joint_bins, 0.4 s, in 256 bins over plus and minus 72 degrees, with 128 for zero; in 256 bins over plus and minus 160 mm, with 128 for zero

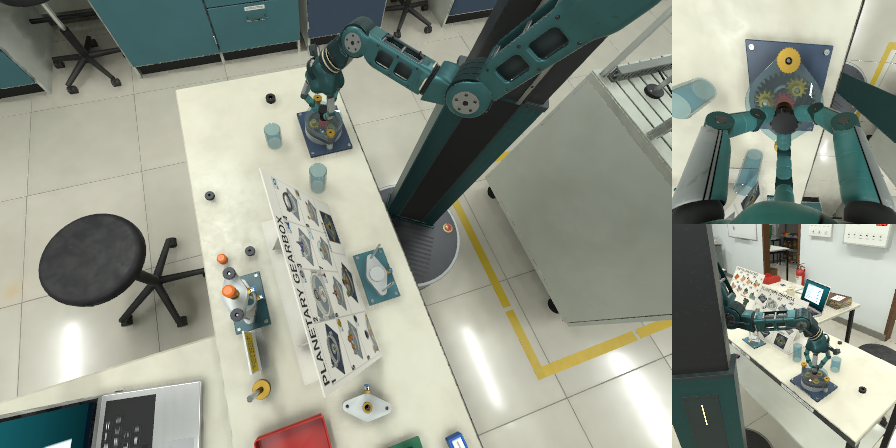R joints 105 13 84 16 -60 156, -7 -435 101, 0 0 -100, -11 99 0, 26, tips 0 -21 151, 19 11 151, -18 10 151. Torso joints 843. Base. Camera 595 -276 787, -37 -4 -93, -26 96 6

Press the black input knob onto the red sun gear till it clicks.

128 127 132 128 125 129 20 128 128 128 128 128 128 127 128 128 128 128 128 128
